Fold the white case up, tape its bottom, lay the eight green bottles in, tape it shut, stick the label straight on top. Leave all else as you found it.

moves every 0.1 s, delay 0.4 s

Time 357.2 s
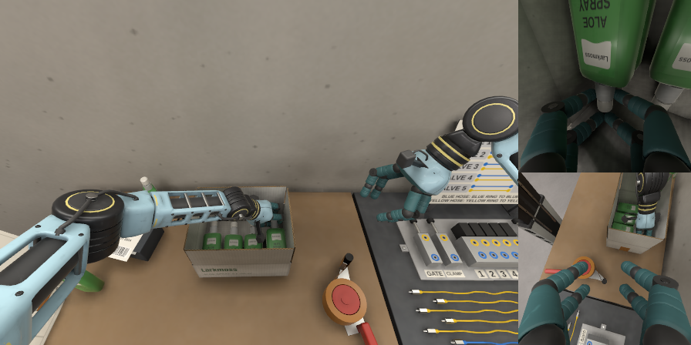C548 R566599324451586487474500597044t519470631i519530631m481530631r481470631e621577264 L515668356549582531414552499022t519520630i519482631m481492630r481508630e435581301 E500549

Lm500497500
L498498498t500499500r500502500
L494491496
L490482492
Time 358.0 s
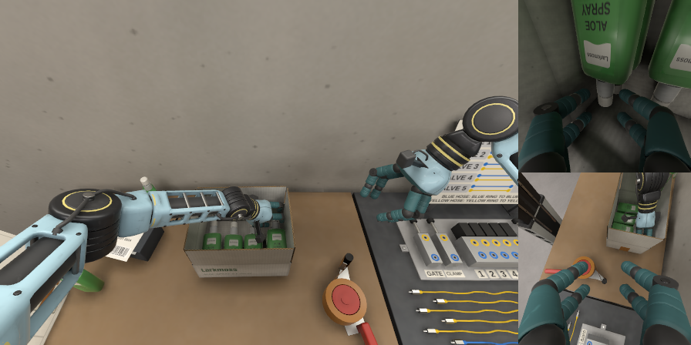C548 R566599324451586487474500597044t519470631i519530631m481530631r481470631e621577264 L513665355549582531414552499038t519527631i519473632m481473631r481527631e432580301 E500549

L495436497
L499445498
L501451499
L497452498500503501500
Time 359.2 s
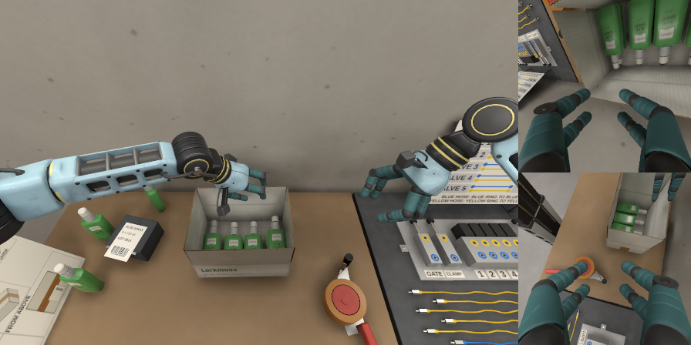C548 R566600324451586487474500597044t519470631i519530631m481530631r481470631e621577264 L495617346550584523415542532038t519527631i519473632m481473631r481527631e403561294 E500549

L450468478510536505500
L449469478510537504500
L449468478509537503500
L450468478509538502500
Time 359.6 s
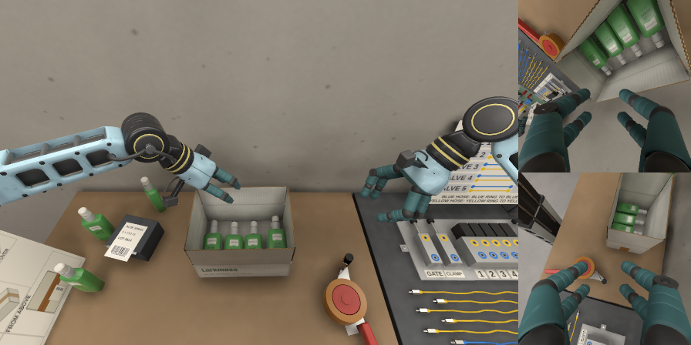C548 R566600324451586487474500597044t519470631i519530631m481530631r481470631e621577264 L481608340550586514430530565038t519527631i519473632m481473631r481527631e394557287 E500549

L451468478510538501500
L450468478510539499500
L450468478510539498500
L453470479509538498500
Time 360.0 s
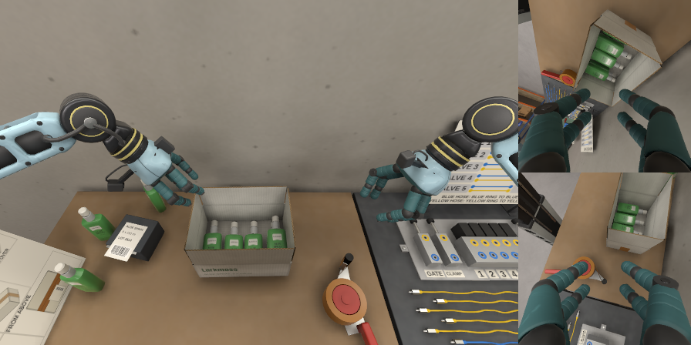C548 R566599324451586487474500597044t519470631i519530631m481530631r481470631e621577265 L462595332549587502468516593038t519527631i519473632m481473631r481527631e384552273 E500549

L467479485507527498500
L483489492503515499500
hold
hold
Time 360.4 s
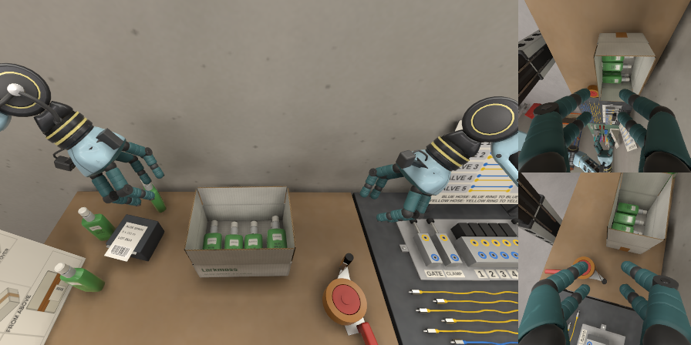C548 R566599324451586487474500597044t519470631i519530631m481530631r481470631e621577265 L447586325549587493507505600038t519527631i519473632m481473631r481527631e381550265 E500549

hold
hold
B500505501
L500499498 B500513504
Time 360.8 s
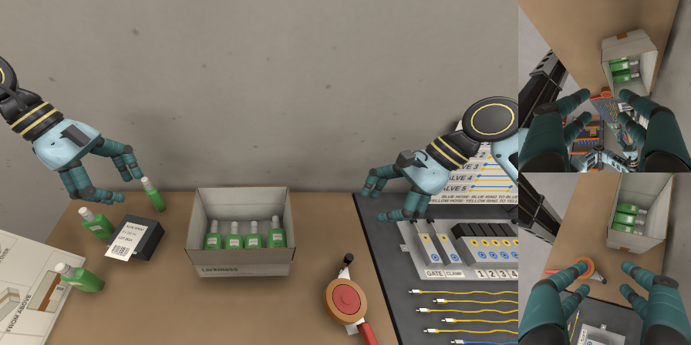C548 R566600324452586487474500597044t519470631i519530631m481530631r481470631e621577265 L440582323549586487525500597038t519527631i519473632m481473631r481527631e380550262 E500549

B499524507
B499533509
B499542511
B498550514
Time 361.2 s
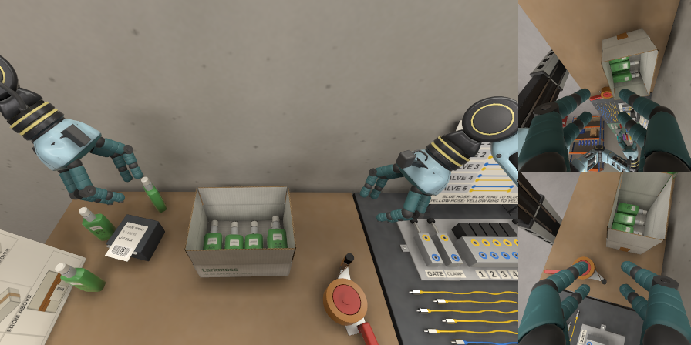C548 R566600324451586487474500597044t519470631i519530631m481530631r481470631e619577265 L440582322548587487525500597038t519527631i519473632m481473631r481527631e378550263 E500549

B498556516
B498561517
B498564518
B497566519
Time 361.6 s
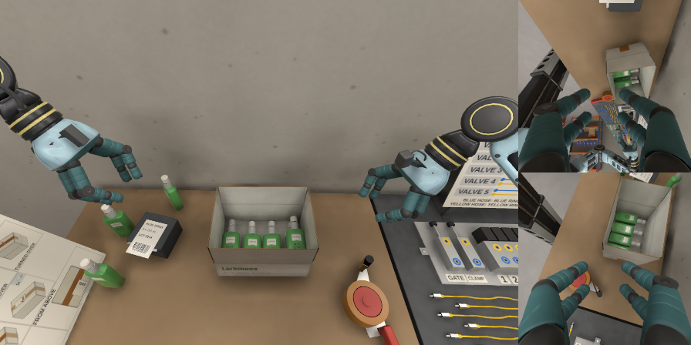C548 R565600324451586487474500597044t519470631i519530631m481530631r481470631e620578265 L440582322548587487525501597038t519527631i519473632m481473631r481527631e379550262 E500549

B497566519
B497564518
B498561517
B498557516
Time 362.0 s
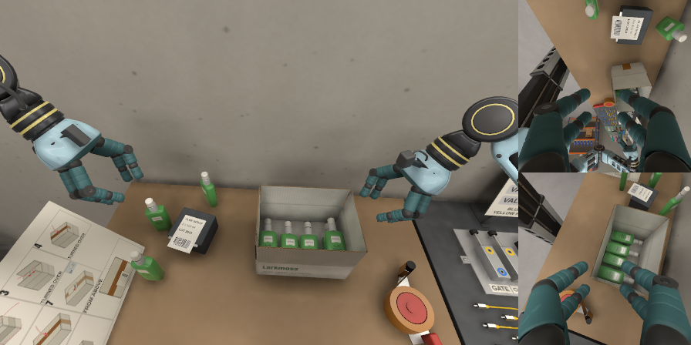C548 R566600324451586487474500597044t519470631i519530631m481530631r481470631e621577264 L440582322548587487525500597038t519527631i519473632m481473631r481527631e379549262 E500549

B498551514
B498543512
B499534510
B500525507
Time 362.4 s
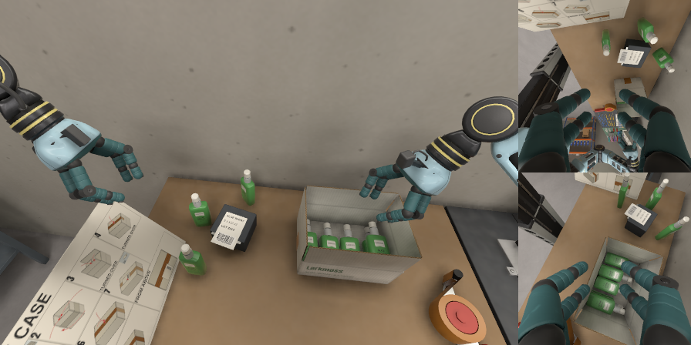C548 R566599324452587487474500597044t519470631i519530631m481530631r481470631e622577265 L441582322549586487525500597038t519527631i519473632m481473631r481527631e380549263 E500549

B500516504
hold
hold
hold
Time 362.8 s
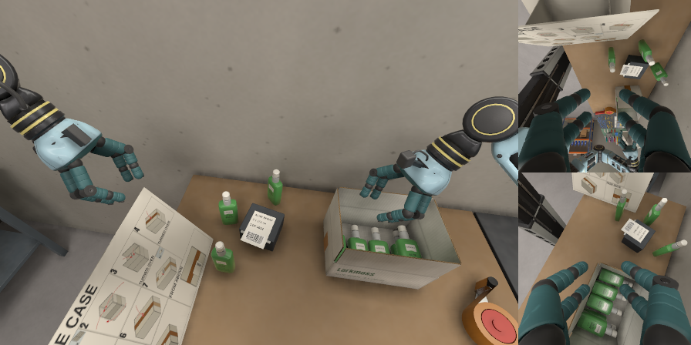C548 R567599324452587487474500597044t519470631i519530631m481530631r481470631e623577265 L441582322549586487525500597038t519527631i519473632m481473631r481527631e381549263 E500549

hold
hold
hold
R485509516512495493500
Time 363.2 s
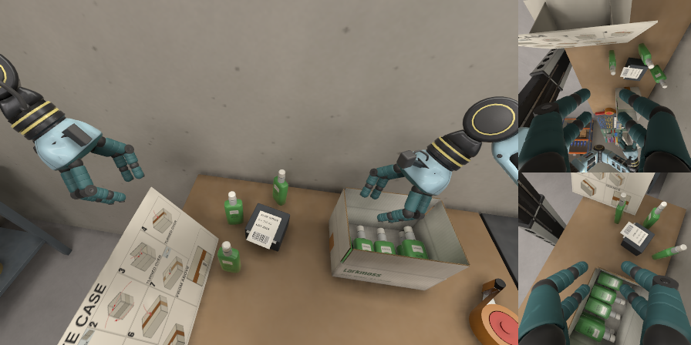C548 R566600324451586487474500597044t519470631i519530631m481530631r481470631e621577264 L441582322548587487525500597038t519527631i519473632m481473631r481527631e379549263 E500549

R474520534523490486500
R464528548531486481500
R460529553532485478500
R459529553531485477500
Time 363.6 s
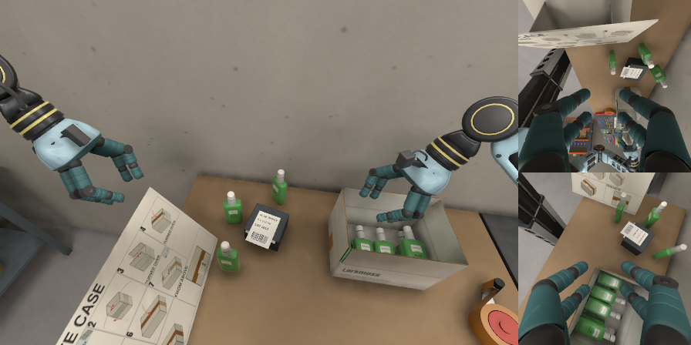C548 R565600325453588489473498596044t519470631i519530631m481530631r481470631e621578265 L440582323548586487525500597038t519527631i519473632m481473631r481527631e380550263 E500549

R459529552530485475500
R460529551528485474500
R460530551526485472500
R460530552524485470500
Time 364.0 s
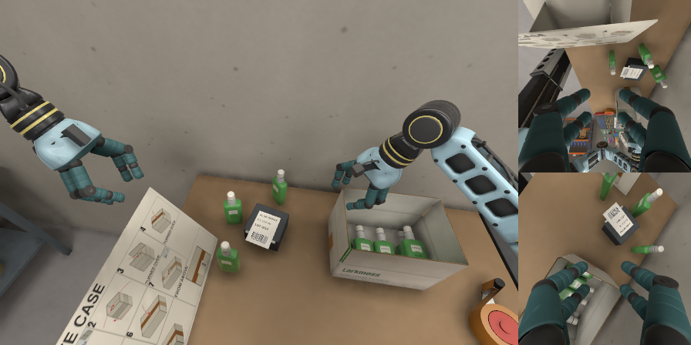C548 R553611343475596514454475585044t519470631i519530631m481530631r481470631e611583277 L440582322548587487525500597038t519527631i519473632m481473631r481527631e380549262 E500549

R460531553523486469500
R460531552521487468500
R461530550520488467500
R464527545517489468500
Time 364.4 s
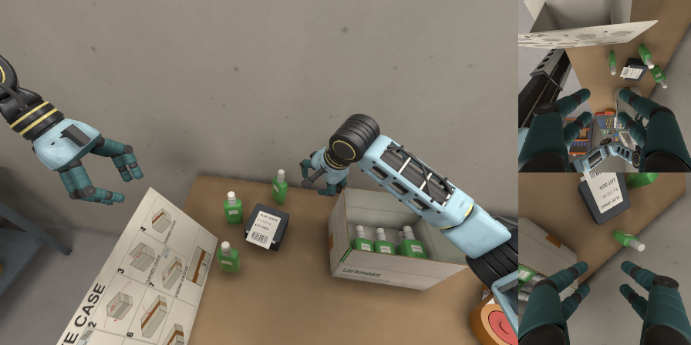C548 R540622362501592540431472566044t519470631i519530631m481530631r481470631e596586290 L440582322548587487525500597038t519527631i519473632m481473631r481527631e380549262 E500549

R470521538515491471500
R481512524510494480500
hold
hold
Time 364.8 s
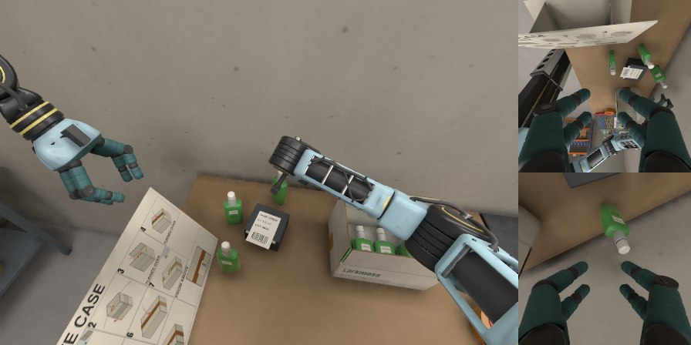C548 R528632380526575560415489551044t519470631i519530631m481530631r481470631e573586299 L441582322548587487525500597038t519527631i519473632m481473631r481527631e380549262 E500549

hold
hold
R501500499
hold
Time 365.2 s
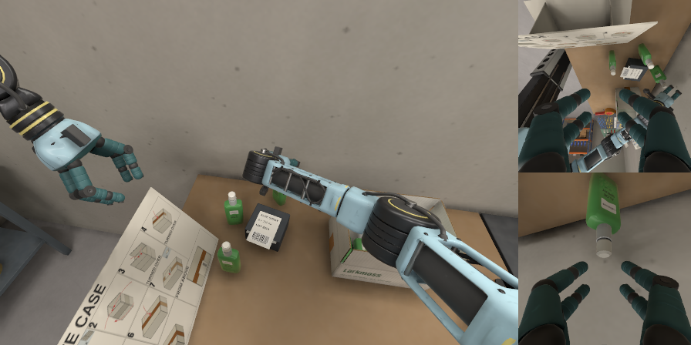C548 R523635387535564568411500546044t519470631i519530631m481530631r481470631e561584300 L441582322549586487525500597038t519527631i519473632m481473631r481527631e381549262 E500549

R501509500
R503526503
R505535504500499500500
R504530502
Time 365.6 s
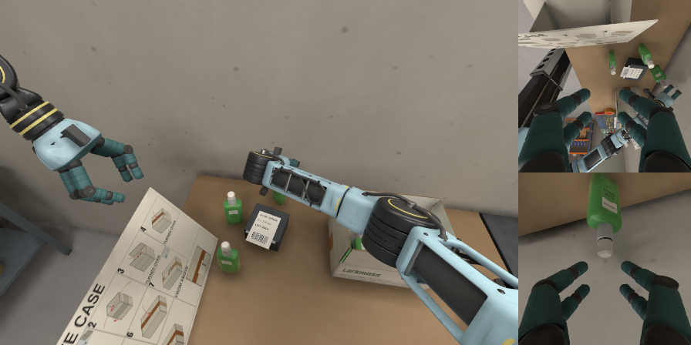C548 R523635387535564568411500546044t519470631i519530631m481530631r481470631e561585300 L441582322549586487525500597038t519527631i519473632m481473631r481527631e380549262 E500549

R502517500
hold
hold
hold
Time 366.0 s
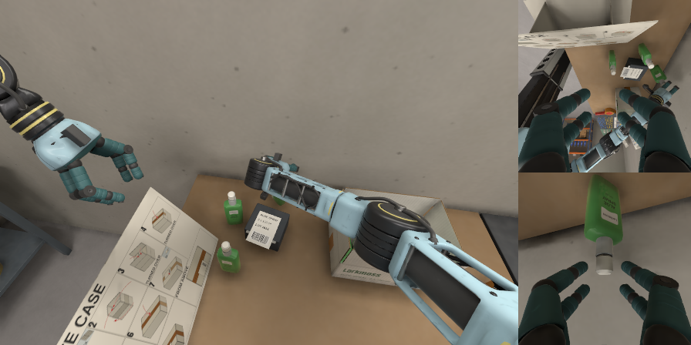C548 R524645388535564568411501545044t519470631i519530631m481530631r481470631e556586299 L441582322548586487525500597038t519527631i519473632m481473631r481527631e380549262 E500549

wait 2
R502499499
R503499499
hold
R502499499
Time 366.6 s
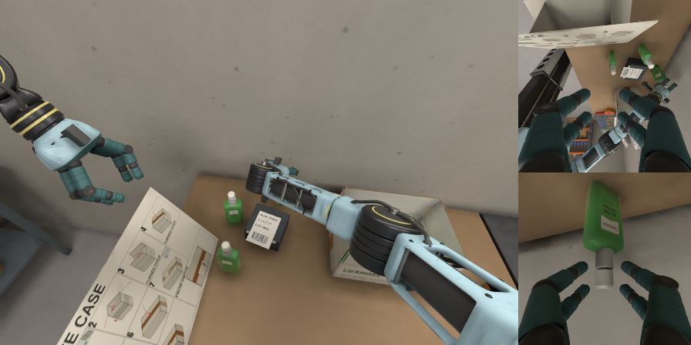C548 R524647388535564568411500545044t519470631i519530631m481530631r481470631e555587298 L441582322549586487525500597038t519527631i519473632m481473631r481527631e380549262 E500549

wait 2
R500499498t500505500i500494500m500495500r500505500
R499499497
Rt500505500i500494500m500495500r500505500
Rt500505500i500494500m500495500r500505500
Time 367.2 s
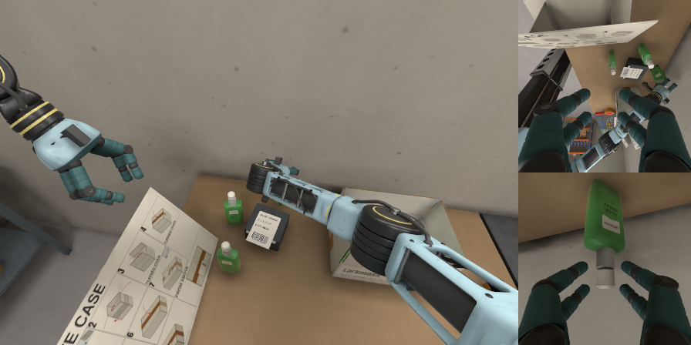C548 R524647389535564568411500545044t519470631i519530631m481530631r481470631e555587298 L441582322549586487525500597038t519527631i519473632m481473631r481527631e380549262 E500549

Rt500505500i500494500m500495500r500505500
Rt500505500i500494500m500495500r500505500
Rt500505500i500494500m500495500r500505500
Rt500505500i500494500m500495500r500505500
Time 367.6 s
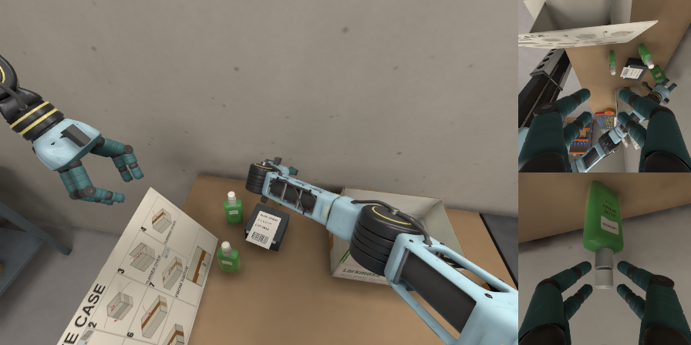C548 R523647388535564568411500545031t519476631i519524631m481524631r481476631e555587298 L441582322549586487525500597038t519527631i519473632m481473631r481527631e380549262 E500549

Rt500499500i500499499m500495500r500505500
Rt500499500m500495500r500505500
Rm500495500r500505500
Rm500495500r500505500
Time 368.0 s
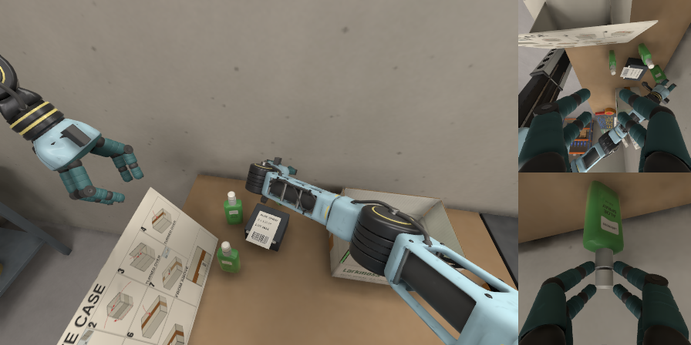C548 R523647388535564568411500545022t519481631i519519632m481519631r481481631e555587298 L441582322549586487525500597038t519527631i519473632m481473631r481527631e380549262 E500549

Rm500495500r500505500
Ri500500501m500495500r500505500
Ri500500501m500495500r500505500
Rm500495500r500505500
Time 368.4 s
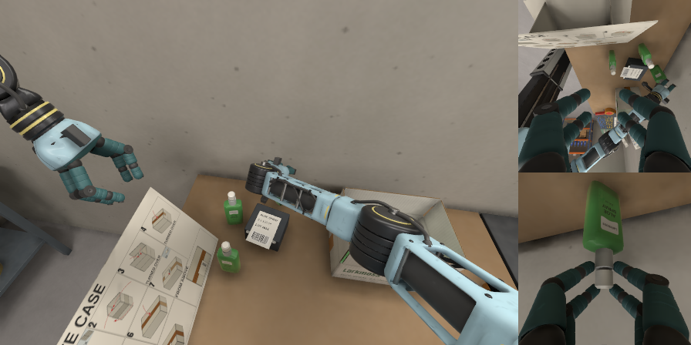C548 R523647388535564568411500545023t519480631i519519631m481513631r481487631e555587298 L441582322549586487525500597038t519527631i519473632m481473631r481527631e380549262 E500549

Rt500501500i500498499m500497500r500503500
Rt500505499i500492498m500496498r500505498
Rt500509497i500487496m500491495r500510495
Rt500509497i500486495m500489494r500511494
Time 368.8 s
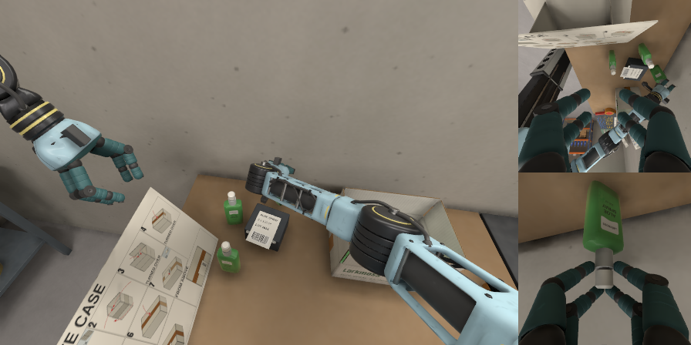C548 R523647388535564568411500545024t519480631i519519632m481508631r481492631e555587298 L441582322549586487525500597038t519527631i519473632m481473631r481527631e380549262 E500549

Rt500509497m500490495
Rt500511496i500484493m500487493r500513493
R501498498t500517493i500474488m500478487r500523487
R501496498t500522490i500467482m500471481r500529480
R501492498
R501486498i500467481m500472480
R501475499r500529480
R502463498
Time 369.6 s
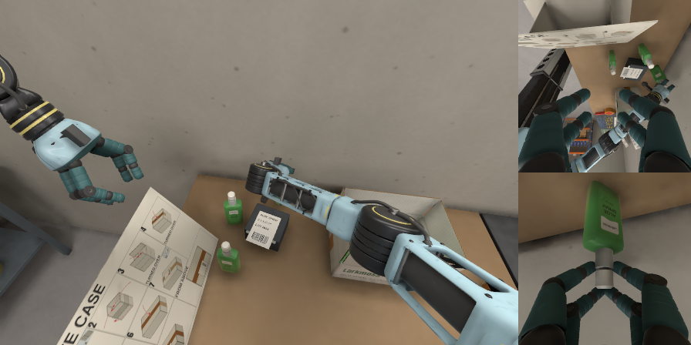C548 R523647388535564568411500545018t519483630i519517631m481505630r481495630e555587298 L441582322549586487525500597038t519527631i519473632m481473631r481527631e380549262 E500549

R506449496499495504500e536486509
R512438493497490508500
R522431487495485511500
R531429482494483513500
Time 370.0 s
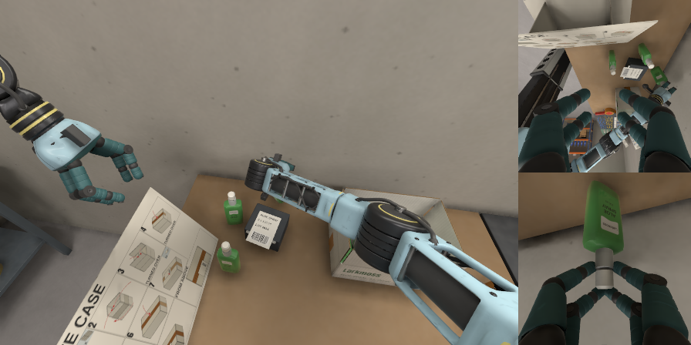C548 R523640388535564568411500545018t519483630i519517631m481505630r481495630e559586299 L441582322549586487525500597038t519527631i519473632m481473631r481527631e380549262 E500549

R539433476493482514500
R546439472492481514500
R552448468491480513500
R557455465490480513500
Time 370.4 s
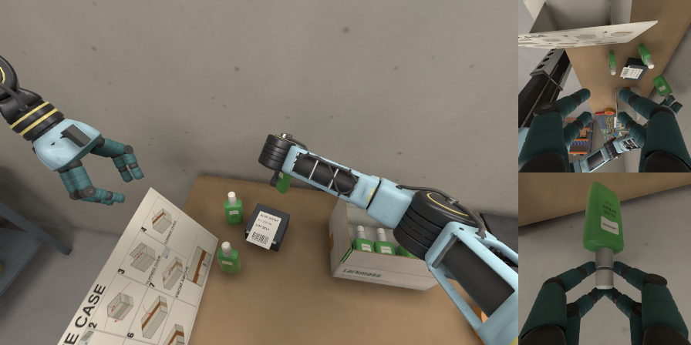C548 R529618384517571569406492532018t519483630i519517631m481505630r481495630e581580300 L441582322549586487525500597038t519527631i519473632m481473631r481527631e380549262 E500549

R561464462489480513500e562473454
R564472461488479512500
R565480460487479512500
R565486460485478512500
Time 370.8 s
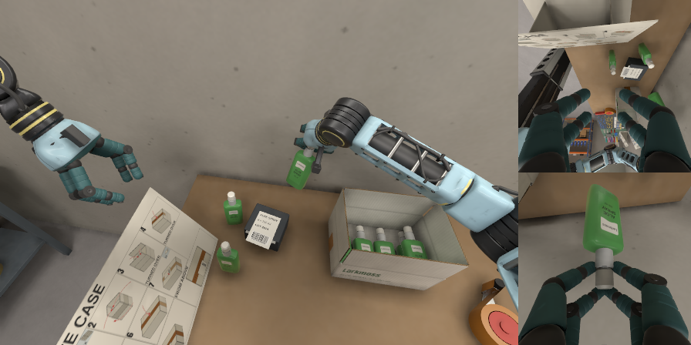C548 R544600374490578562403479511018t519483630i519517631m481505630r481495630e605574290 L440582322549586487525500597038t519527631i519473632m481473631r481527631e380549262 E500549

R564494461483477511500
R562501463482475511500
R554509468480473510500
R543515475479473510500
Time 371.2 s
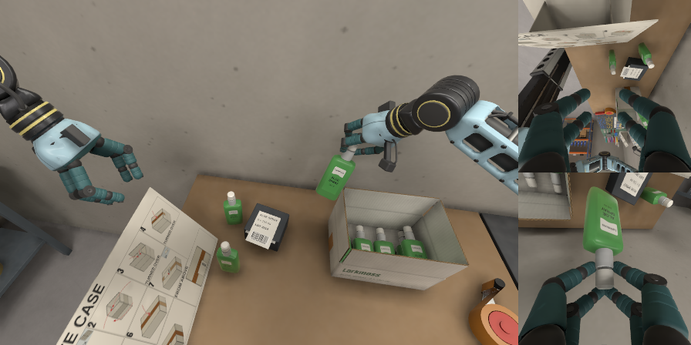C548 R565592361466583545406466492018t519483630i519517631m481505630r481495630e622565272 L440582322549586487525500597038t519527631i519473632m481473631r481527631e379549262 E500549

R526513484484480507500
hold
hold
hold
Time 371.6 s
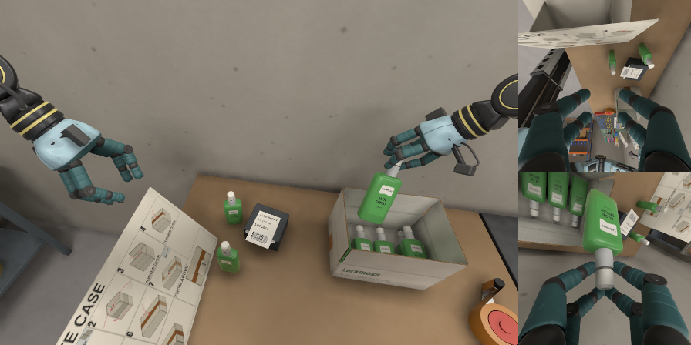C548 R584595349447584513417451474018t519483630i519517631m481505630r481495630e625562268 L440582323548587487525500597038t519527631i519473632m481473631r481527631e379550263 E500549

hold
hold
hold
R499500500
